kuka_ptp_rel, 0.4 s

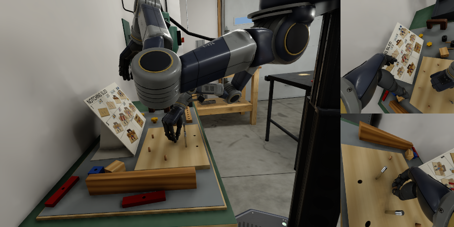R joints 17 35 -66 90 44 -64 -15, 432 85 51, 0 7 -100, 39 92 6, 1, tips 15 37 124, 24 54 126, 6 53 126, -10 42 60, -22 40 54. L joints 40 84 -55 98 68 -94 28, 522 149 336, 0 0 -100, -94 34 0, 96, tips 15 12 123, 21 -106 124, 4 -106 125, -13 -107 122, -28 -104 102. Torso joints 633. Base. Camera 131 722 417, 41 -85 -33, -91 -40 -11

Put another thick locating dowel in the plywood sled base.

R: PTP_REL {A1 0.11, A2 -0.06, A3 -0.02, A4 -0.11, A5 0.06, A6 0.09, A7 -0.21}
R: GRIP(9.6)
R: SET_thumb({thumb_x 0.0, thumb_y -7.1, thumb_z 0.7})
R: SET_index({index_x 0.4, index_y 6.5, index_z 0.7})
R: SET_middle({middle_x 0.1, middle_y 6.9, middle_z 0.9})
